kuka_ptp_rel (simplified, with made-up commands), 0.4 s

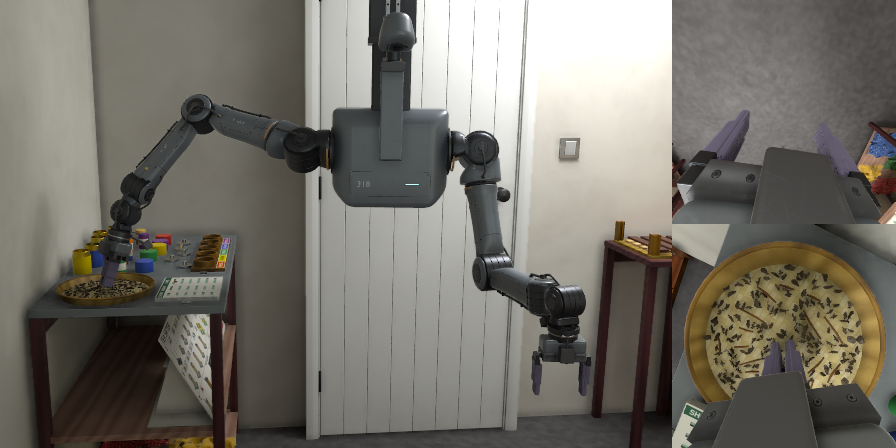R joints 43 119 -104 88 -14 13 120, 104 -809 881, 24 -24 -94, -71 -70 0, 9. L joints 15 5 14 84 7 -99 -22, 502 383 762, 0 0 -100, 0 -100 0, 94. Torso joints 418. Base. Camera 2040 -65 1439, -98 -4 -19, -4 100 1

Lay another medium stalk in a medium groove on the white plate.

R: PTP_REL {A1 0.56, A2 -1.08, A3 -1.37, A4 -0.91, A5 0.82, A6 -0.28, A7 0.56}
R: GRIP(0.0)
